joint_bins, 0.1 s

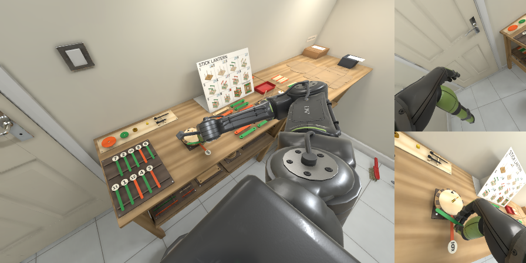R joints 68 74 -99 127 27 -77 100, 392 -355 55, -2 -6 -100, 84 -54 2, 4, tips 15 37 124, 23 57 125, 6 57 124, -10 43 56, -22 42 51. L joints -23 73 69 113 85 -100 8, 324 493 345, 0 0 -100, -100 0 0, 96, tips 15 12 123, 21 -106 124, 4 -106 125, -13 -107 122, -28 -104 102. Torso joints 445. Base. Head -41 48. Camera 80 -51 606, 50 -44 -74, -66 -75 0

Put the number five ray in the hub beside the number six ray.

125 133 129 126 129 122 140 0 128 128 128 128 128 128 128 128 128 128 128 128 128 128 128 128 128 128 128 128 128 128 255 128 128 128 128 128 128 128 128 128 128 128 128 128 128 128 128 128 128 128 128 128
